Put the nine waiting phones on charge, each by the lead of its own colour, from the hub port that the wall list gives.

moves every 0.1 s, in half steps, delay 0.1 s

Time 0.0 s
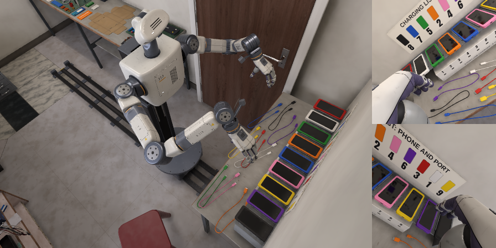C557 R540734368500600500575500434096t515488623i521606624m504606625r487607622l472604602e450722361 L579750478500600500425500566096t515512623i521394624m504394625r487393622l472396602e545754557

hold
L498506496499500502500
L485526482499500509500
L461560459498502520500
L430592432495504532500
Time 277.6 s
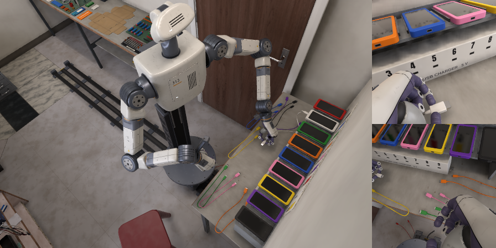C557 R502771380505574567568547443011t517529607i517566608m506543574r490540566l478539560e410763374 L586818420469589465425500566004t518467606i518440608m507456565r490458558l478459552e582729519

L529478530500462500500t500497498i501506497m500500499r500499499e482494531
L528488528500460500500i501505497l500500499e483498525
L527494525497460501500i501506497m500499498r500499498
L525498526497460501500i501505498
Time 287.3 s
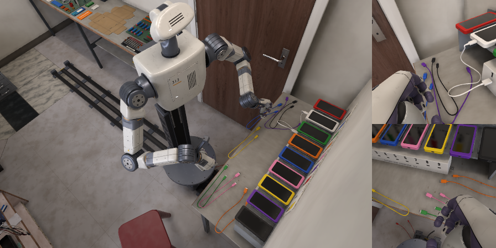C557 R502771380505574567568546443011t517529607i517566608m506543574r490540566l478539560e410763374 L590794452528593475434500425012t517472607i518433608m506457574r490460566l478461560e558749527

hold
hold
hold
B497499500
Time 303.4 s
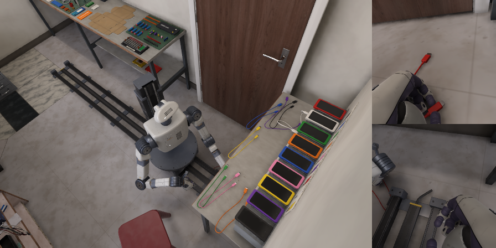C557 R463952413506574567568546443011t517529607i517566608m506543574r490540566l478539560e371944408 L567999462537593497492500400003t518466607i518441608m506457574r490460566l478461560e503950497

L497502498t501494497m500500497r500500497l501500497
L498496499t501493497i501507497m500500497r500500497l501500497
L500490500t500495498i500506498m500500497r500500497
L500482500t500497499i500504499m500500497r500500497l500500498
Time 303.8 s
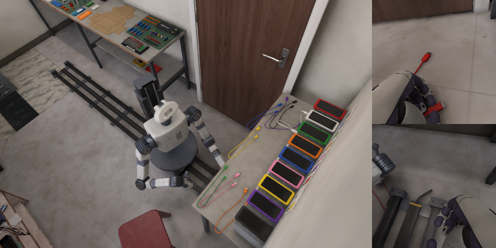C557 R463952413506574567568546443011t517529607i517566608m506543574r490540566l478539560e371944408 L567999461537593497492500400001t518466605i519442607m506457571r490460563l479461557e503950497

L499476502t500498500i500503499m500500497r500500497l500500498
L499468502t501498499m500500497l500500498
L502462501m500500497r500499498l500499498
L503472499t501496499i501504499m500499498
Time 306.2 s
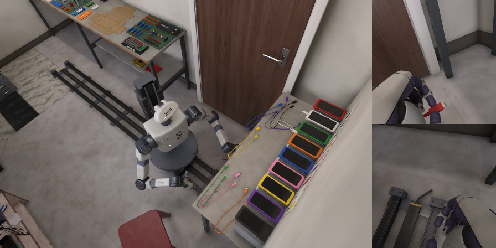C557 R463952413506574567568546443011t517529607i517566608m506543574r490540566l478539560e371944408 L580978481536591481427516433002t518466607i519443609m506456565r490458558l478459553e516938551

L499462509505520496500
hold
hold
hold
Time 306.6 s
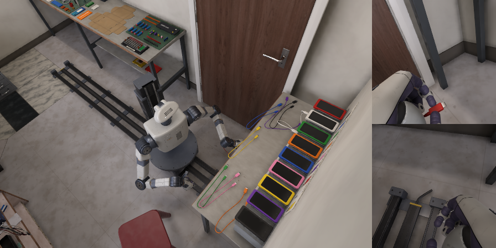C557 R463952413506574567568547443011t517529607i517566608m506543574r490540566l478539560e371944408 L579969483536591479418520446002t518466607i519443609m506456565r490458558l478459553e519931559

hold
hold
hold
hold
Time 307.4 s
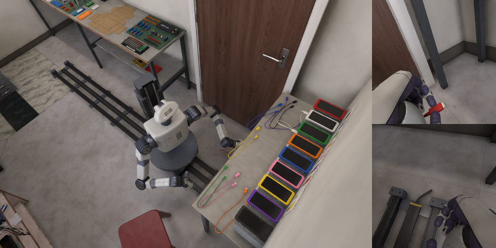C557 R463952413506574567568546443011t517529607i517566608m506543574r490540566l478539560e371944408 L579969483536591479418520446002t518466607i519443609m506456565r490458558l478459553e519931559

B499499500
B489497500
B474494500
B460491500
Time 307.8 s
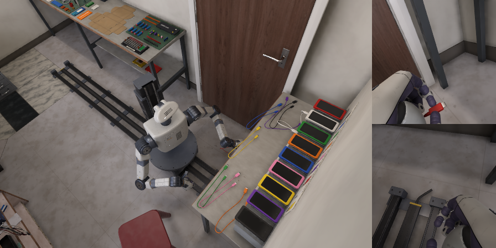C557 R462953414505574567568547443011t517529607i517566608m506543574r490540566l478539560e370944409 L578970483536591480418520446002t518466607i519443609m506456565r490458558l478459553e518931560

B457490500
B463491501
B477495501
hold
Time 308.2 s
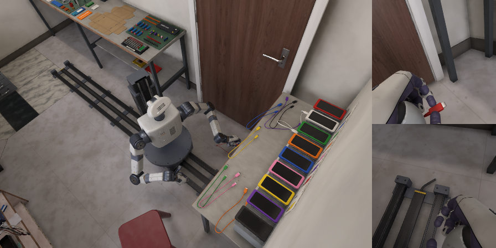C557 R449952425506574567568546443011t517529607i517566608m506543574r490540566l478539560e357944419 L565969494536591479419520446002t518466607i519443609m506456565r490458558l478459553e505931571

hold
hold
hold
hold
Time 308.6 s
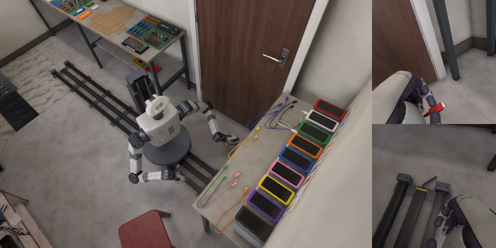C557 R448952426506574567568546443011t517529607i517566608m506543574r490540566l478539560e355944421 L564969496536591479419520446002t518466607i519443609m506456565r490458558l478459553e503931572

hold
hold
hold
hold
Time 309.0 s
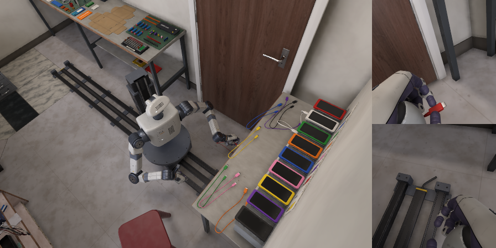C557 R448952426505574567568546443011t517529607i517566608m506543574r490540566l478539560e356944421 L564969496536591479419520446002t518466607i519443609m506456565r490458558l478459553e504931572

R500496500 L500496500
R500490500e500490500 L500490500e500490500
R500482500e499480502 L500482500e500480500
R500476500e499474502 L500476500e500474500
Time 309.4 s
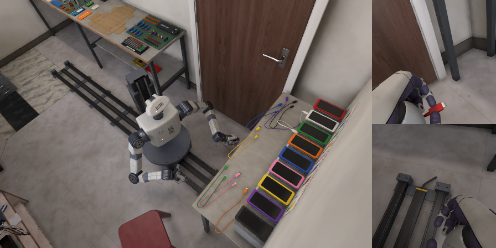C557 R448951426505574567568547443011t517529607i517566608m506543574r490540566l478539560e356943421 L564969496536591479419520446002t518466607i519443609m506456565r490458558l478459553e504930572

R500472500e499470502 L500472500e500470500
R500464500e500464500 L500464500e500464500
R500456500e500458500 L500456500e500458500
R500452500e501456498 L500452500e500456500
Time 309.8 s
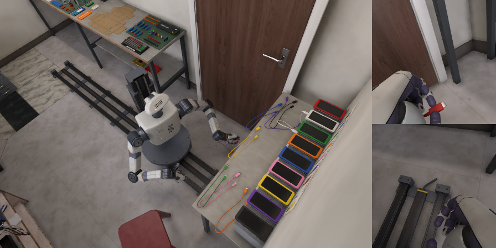C557 R448945426505574567568546443011t517529607i517566608m506543574r490540566l478539560e356937421 L564962496536591479419520446002t518466607i519443609m506456565r490458558l478459553e504924572

R500448500e503454495 L500448500e502456501
R500450500e502456497 L500448500e502456501
R500456500e500456500 L500454500e500456500
R500458500e500456500 L500458500e500456500
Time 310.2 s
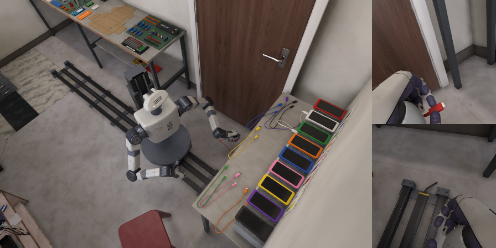C557 R448934426506574567568546443011t517529607i517566608m506543574r490540566l478539560e356928420 L564952496536591479419520446002t518466607i519443609m506456565r490458558l478459553e504914573

R500456500e500456500 L500458500e500456500
R500456500e500456500 L500456500e500456500
R500456500e500456500 L500456500e500456500
R500456500e500458500 L500456500e500458500
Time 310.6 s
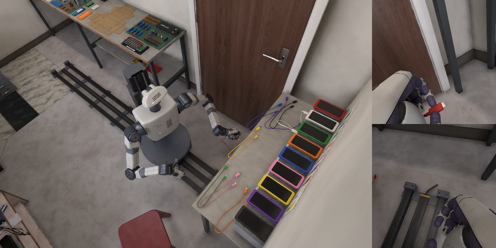C557 R448925426506574567568546443011t517529607i517566608m506543574r490540566l478539560e356918420 L564942496536591479419520446002t518466607i519443609m506456565r490458558l478459553e504905573

R500458500e500458500 L500458500e500458500
R500460500e499458502 L500462500e500458500
R500458500e500456500 L500458500e500456500
R500456500e500456500 L500456500e500456500
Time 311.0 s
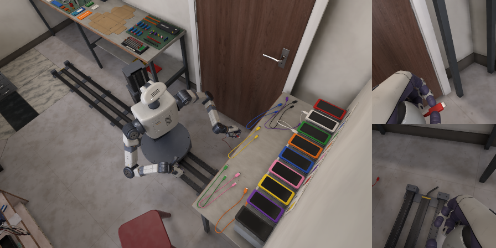C557 R448917426505574567568546443011t517529607i517566608m506543574r490540566l478539560e356910420 L564934496536591479419520446002t518466607i519443609m506456565r490458558l478459553e504896573

R500454500e500456500 L500454500e500456500
R500456500e500458500 L500458500e500458500
R500458500e500458500 L500458500e500458500
R500460500e499458502 L500458500e500458500
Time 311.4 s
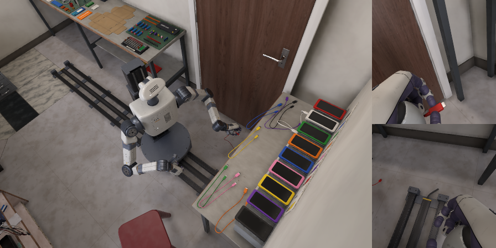C557 R448907426505574567568546443011t517529607i517566608m506543574r490540566l478539560e356900420 L564924496536591479419520446002t518466607i519443609m506456565r490458558l478459553e504887573

R500460500e499456502 L500458500e500456500
R500456500e500456500 L500456500e500456500
R500456500e500456500 L500456500e500456500
R500456500e500456500 L500456500e500456500
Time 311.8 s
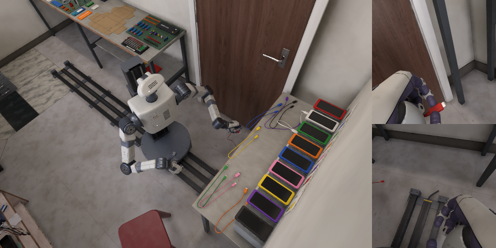C557 R448898426505574567568547443011t517529607i517566608m506543574r490540566l478539560e356891420 L564916496536591479419520446002t518466607i519443609m506456565r490458558l478459553e504878573

R500456500e500456500 L500456500e500458500
R500456500e500456500 L500458500e500458500
R500456500e500456500 L500456500e500458500
R500458500e499456502 L500458500e500456500
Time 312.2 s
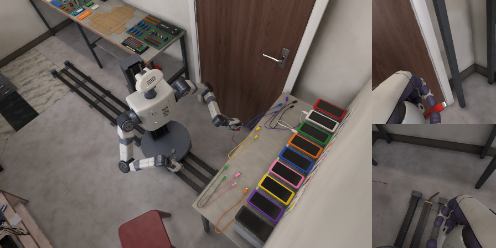C557 R448888426505574567568546443011t517529607i517566608m506543574r490540566l478539560e356880420 L564905496536591479419520446001t518466607i519443609m506456565r490458558l478459553e504867573

R500458500e499456502 L500456500e500456500
R500456500e500456500 L500456500e500456500
R500456500e500456500 L500456500t501496498i500504497e500456500
R500458500e500456500 L500458500e500458500
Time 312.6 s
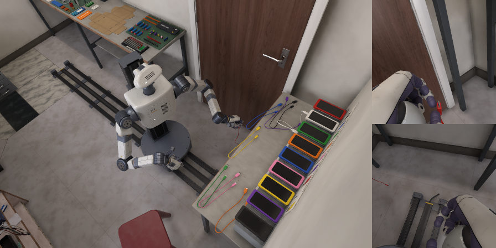C557 R448880426505574567568546443011t517529607i517566608m506543574r490540566l478539560e356873420 L564897496536591479419520446000t518465606i519444608m506456565r490458558l478459553e504860573

R500456500e500456500 L500456500e500456500
R500454500e500456500 L500454500t499498499i500502500e500456500
R500454500e500456500 L500456500l500499499e500456500
R500458500e500456500 L500458500t499499502i500502502m500501509r500502508l500502507e500456500
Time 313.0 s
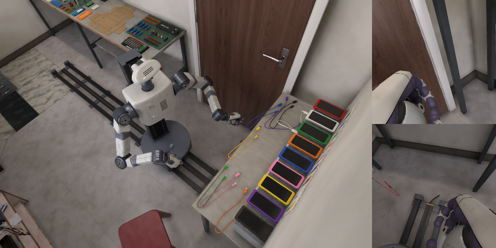C557 R448871426505574567568546443011t517529607i517566608m506543574r490540566l478539560e356864420 L564888496536591479419520446000t519461605i519447606m506456565r490458558l478459553e504851573

R500458500e499456502 L500458500t499498502e500456500
R500456500e500456500 L500454500t500497502e500456500
R500504500e495494504 L500504500t500500499e496496500
Re500522500 Lt501497498i501504498m500499500r500500499l501499499e500524500
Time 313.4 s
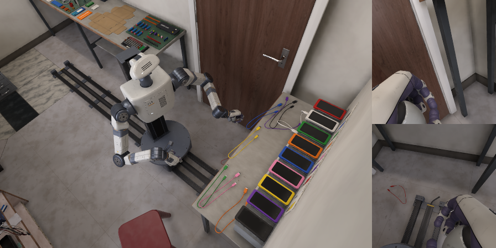C557 R448862426505574567568546443011t517529607i517566608m506543574r490540566l478539560e356855420 L564879496536591479419520446000t517460607i519448608m506457573r490460565l478462559e504841573

Lt501495496i501506496m500500497r500500497l501499497
hold
Li501505497m500500497r500500497l501500497
Lm500500497r500500497l501499498
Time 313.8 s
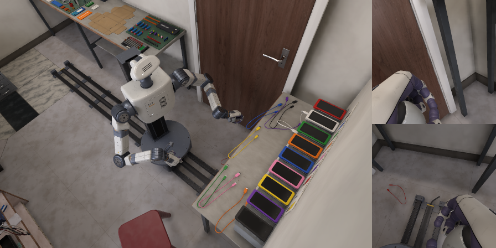C557 R448865426505574567568546443011t517529607i517566608m506543574r490540566l478539560e356858420 L564882496536591479419520446000t518460606i519449607m507457571r490460563l479461557e504844573

Lt500498499i500501499m500500497l501499498
Li500501499m500500497r500499497l500500498
Lt500499499r500499498l500500499
Lr500499499
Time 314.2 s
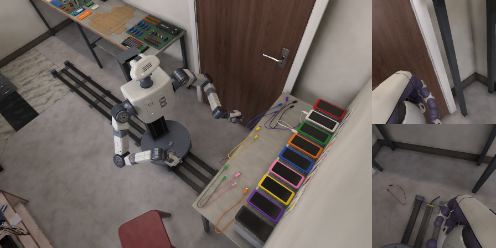C557 R448865426505574567568546443011t517529607i517566608m506543574r490540566l478539560e356857420 L564882496536591479419520446000t518460606i519449607m507456568r490459560l479460555e504844573

Lr500499501
Lm500500501r500500501
Ll500500501
hold
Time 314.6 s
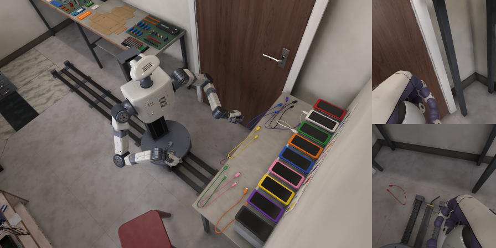C557 R448865426505574567568546443011t517529607i517566608m506543574r490540566l478539560e356857420 L564882496536591479419520446000t518460606i519449607m507456567r490459560l479460554e504844573

hold
hold
hold
hold
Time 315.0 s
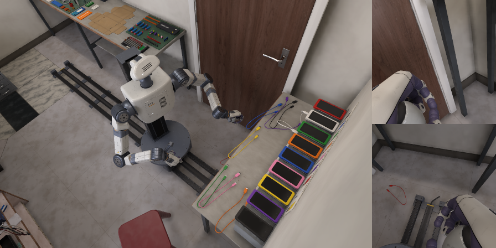C557 R448865426505574567568546443011t517529607i517566608m506543574r490540566l478539560e356857420 L564882496536591479419520446000t518460606i519449607m507456568r490459560l478460555e504844573

R500502500 L500502500
R500506500e500508500 L500506500e500506500
R500514500e500516500 L500514500e500514500
R500522500e501524498 L500522500e502522501
R500528500e501528498 L500528500e500528500
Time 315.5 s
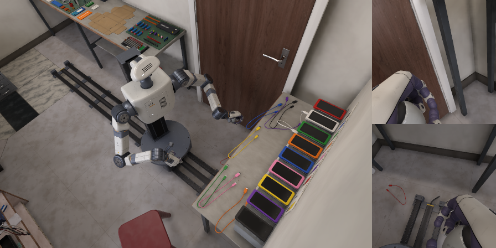C557 R448867426505574567568546443011t517529607i517566608m506543574r490540566l478539560e356859420 L564884496536591479419520446000t518460606i519449607m507456568r490459560l478460555e504846573

R500534500e501536498 L500534500e500536500
R500540500e500542500 L500540500e500542500
R500546500e499544502 L500546500e500544500
R500552500e498544503 L500552500e497546498
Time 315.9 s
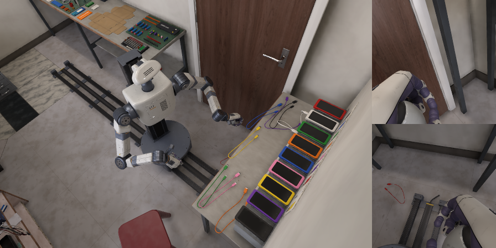C557 R448875426505574567568546443011t517529607i517566608m506543574r490540566l478539560e356866420 L564892496536591479419520446000t518460606i519449607m507456568r490459560l478460555e504853573

R500552500e496544502 L500552500e497546498
R500548500e499544502 L500548500e498544499
R500544500e500544500 L500544500e500544500
R500542500e500544500 L500542500e500544500
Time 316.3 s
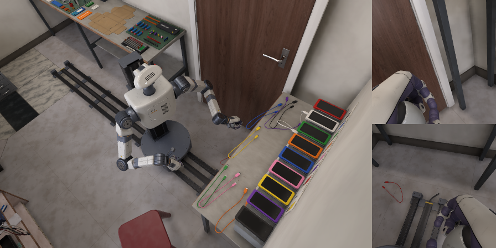C557 R448885426505574567568547443011t517529607i517566608m506543574r490540566l478539560e355875421 L564902496536591479419520446000t518460606i519449607m507456568r490459560l478460555e503862572

R500542500e501542498 L500542500e500542500
R500542500e500542500 L500542500e500542500
R500540500e501542498 L500540500e500542500
R500542500e500544500 L500542500e500544500
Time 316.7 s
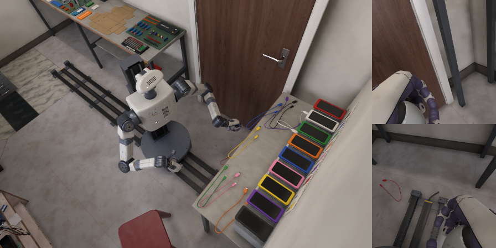C557 R448895426505574567568547443011t517529607i517566608m506543574r490540566l478539560e355887421 L564912496536591479419520446000t518460606i519449607m507456568r490459560l478460555e503874572

R500542500e501544498 L500542500e502542501
R500544500e500544500 L500544500e500544500
R500542500e500542500 L500542500e500542500
R500542500e500542500 L500542500e500542500
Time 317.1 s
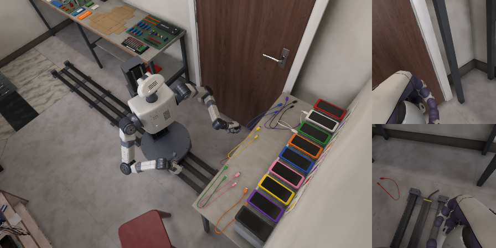C557 R448903426505574567568546443011t517529607i517566608m506543574r490540566l478539560e355893421 L564920496536591479419520446000t518460606i519449607m507456568r490459560l478460555e503881572

R500544500e499544502 L500544500e500542500
R500544500e500542500 L500544500e500542500
R500542500e500542500 L500542500e500542500
R500540500e501542498 L500540500e500542500
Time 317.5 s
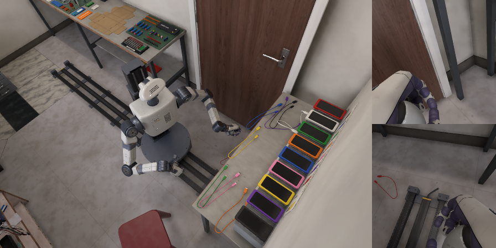C557 R448912426505574567568546443011t517529607i517566608m506543574r490540566l478539560e355902421 L564929496536591479419520446000t518460606i519449607m507456568r490459560l478460555e503889572

R500542500e501544498 L500540500e500544500
R500544500e500544500 L500544500e500544500
R500544500e500544500 L500544500e500544500
R500542500e500544500 L500542500e500542500
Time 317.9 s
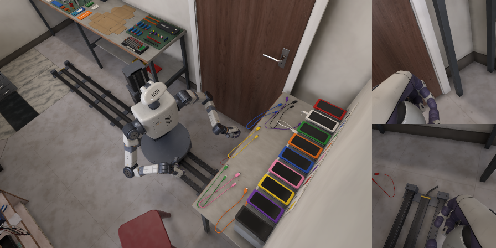C557 R448921426505574567568546443011t517529607i517566608m506543574r490540566l478539560e355911421 L564938496536591479419520446000t518460606i519449607m507456568r490459560l478460555e503899572

R500544500e500544500 L500544500e500544500
R500544500e500544500 L500546500e500544500
R500544500e500544500 L500544500e500544500
R500542500e500544500 L500542500e500544500
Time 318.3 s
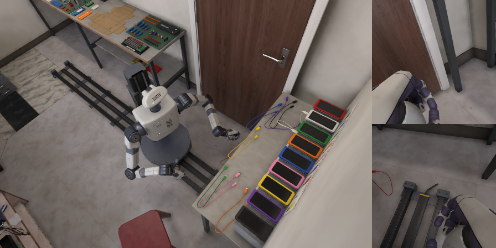C557 R448930426505574567568546443011t517529607i517566608m506543574r490540566l478539560e355921421 L564948496536591479419520446000t518460606i519449607m507456568r490459560l478460555e503908572

R500542500e500544500 L500542500e500542500
R500544500e500544500 L500544500e500544500
R500542500e500544500 L500542500e500544500
R500544500e500542500 L500542500e500544500
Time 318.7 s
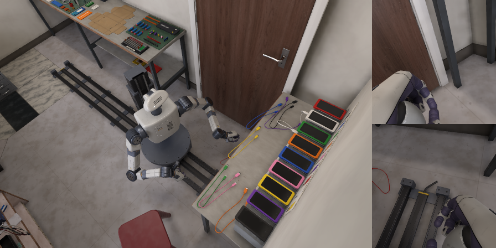C557 R448939426505574567568546443011t517529607i517566608m506543574r490540566l478539560e355930421 L564957496536591479419520446000t518460606i519449607m507456568r490459560l478460555e503917572

R500544500e500542500 L500544500e500542500
R500544500e500542500 L500544500e500542500
R500540500e501542498 L500542500e500542500
R500540500e501544498 L500540500e500542500
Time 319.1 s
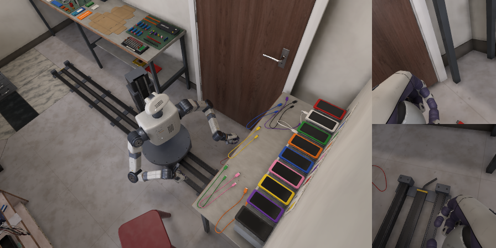C557 R448948426505574567568546443011t517529607i517566608m506543574r490540566l478539560e355939421 L564966496536591479419520446000t518460606i519449607m507456568r490459560l478460555e503926572

R500544500e500544500 L500544500e500544500
R500544500e500544500 L502544501e500544500
R500540500e501544498 L500540500e502542501
R500532500e505542496 L500532500e503540502
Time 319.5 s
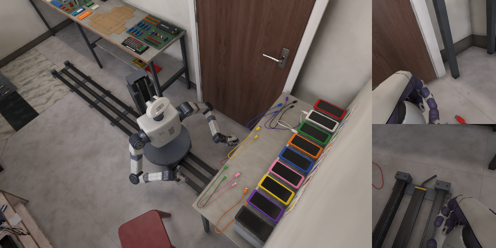C557 R448957426505574567568547443011t517529607i517566608m506543574r490540566l478539560e355948421 L564975496536591479419520446000t518460606i519449607m507456568r490459560l478460555e503935572

R500524500e505534496 L500524500e503532502
R500518500e503522499 L500518500e502522501
R500510500e500510500 L500510500e500510500
R500506500
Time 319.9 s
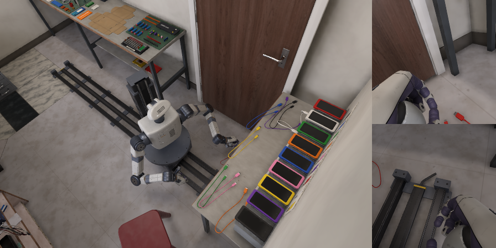C557 R448962426506574567568546443011t517529607i517566608m506543574r490540566l478539560e356955420 L564979496536591479419520446000t518460606i519449607m507456568r490459560l478460555e504942573

hold
hold
hold
L504516500499484502500i500501499
L510532503497470505500t500503500i500496500m500500502r500500502l501500501
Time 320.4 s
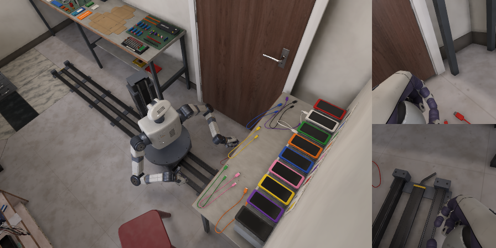C557 R448962426505574567568546443011t517529607i517566608m506543574r490540566l478539560e356955420 L564979496537591480419520445000t518460606i519449607m507456568r490459560l478460555e504942573

L511540502495464504500t500509502i499488501m500500505l501501503
L511538504495462504500t500513502i498485500m499500505l500501504
L510538503495462504500t500510500i498488500m499500504r500500502l500501503
L512538503495462504500r500500502e494528446
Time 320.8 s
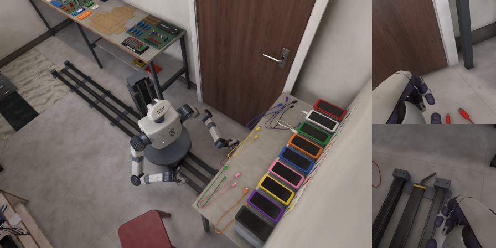C557 R448962426505574567568546443011t517529607i517566608m506543574r490540566l478539560e356955420 L567987497538592486436515425009t517470607i518436608m506456573r490459562l479461558e501950563

L512538503495462504500m500500501r500500502
L512538503496462502500r500500502
L510538503496464502500
L512538503495462501500i500501500r500501501
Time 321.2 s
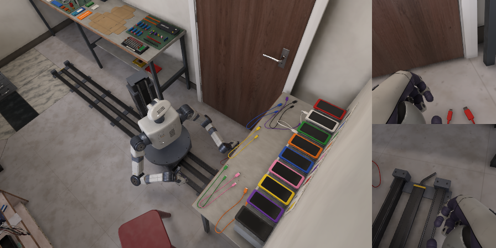C557 R448962426505574567568546443011t517529607i517566608m506543574r490540566l478539560e356955420 L569995498538592494458511410014t518473606i517432608m506457574r490459565l479461559e499956551

L512538503494462503500r500501501
L512538503495462501500t500499500
L511538504495464501500i500501500
L511538502493464500500
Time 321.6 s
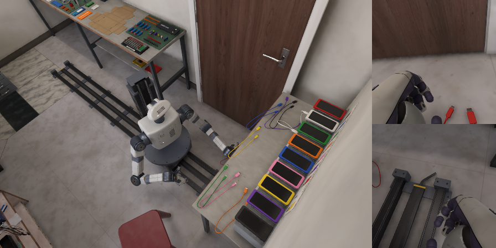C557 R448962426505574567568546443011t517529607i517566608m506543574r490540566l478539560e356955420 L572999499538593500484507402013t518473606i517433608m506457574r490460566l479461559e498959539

L512538503493462500500e510498450
L512538503494462499500
L512536503496464500500
L511534502496466500500
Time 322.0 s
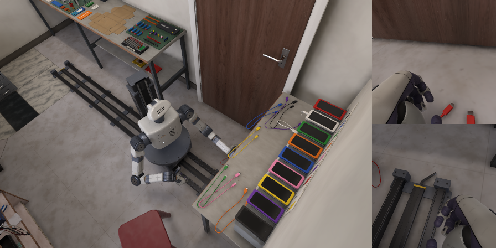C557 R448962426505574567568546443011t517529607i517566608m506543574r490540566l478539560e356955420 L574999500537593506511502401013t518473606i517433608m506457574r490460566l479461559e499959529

L506522501496478500500
hold
hold
L500500500500500500500
L501504503
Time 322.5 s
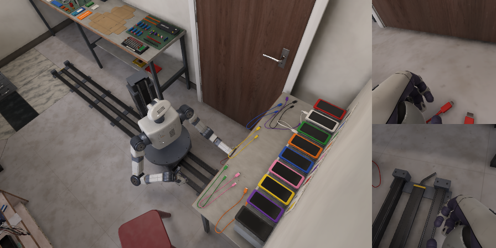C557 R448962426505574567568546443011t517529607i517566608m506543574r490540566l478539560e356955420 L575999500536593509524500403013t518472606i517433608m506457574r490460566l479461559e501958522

L508526514500498500500
L516548525
L516554525500498500500
L510546515500498500500
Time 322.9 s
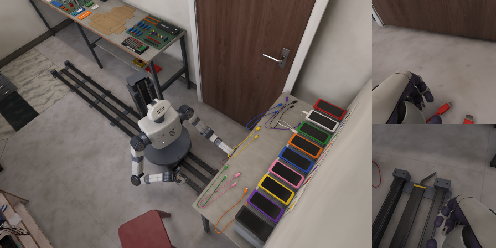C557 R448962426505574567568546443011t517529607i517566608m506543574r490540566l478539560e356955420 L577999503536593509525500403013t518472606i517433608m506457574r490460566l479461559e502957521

L505536507
L501526503
L500514500
hold
